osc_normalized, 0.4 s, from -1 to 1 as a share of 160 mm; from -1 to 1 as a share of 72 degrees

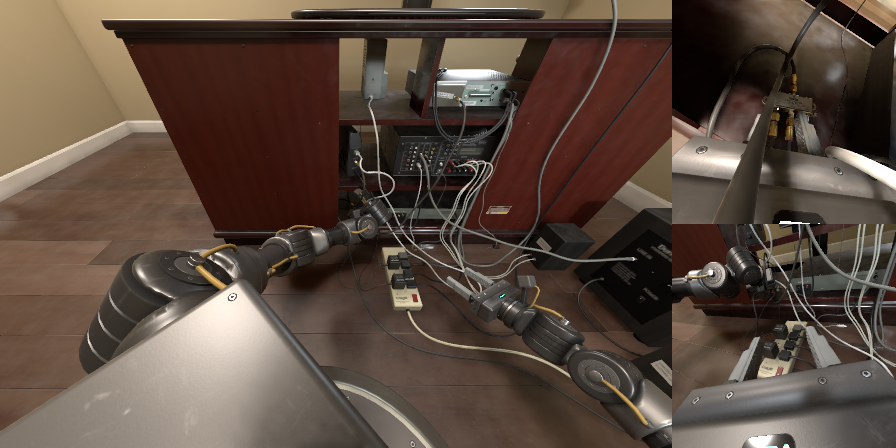R 613 73 97, 32 92 -24, 94 -33 0, 60. L 701 516 25, 39 69 -61, 90 -43 9, 32. Head 45 41. Camera 110 59 616, 53 53 -66, 70 -71 0

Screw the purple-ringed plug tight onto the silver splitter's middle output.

[0.000, 0.000, 0.000, 0.000, 0.000, 0.000, -0.08, 0.009, -0.003, -0.027, 0.032, 0.070, 0.000, 0.32, 0.000, 0.000]
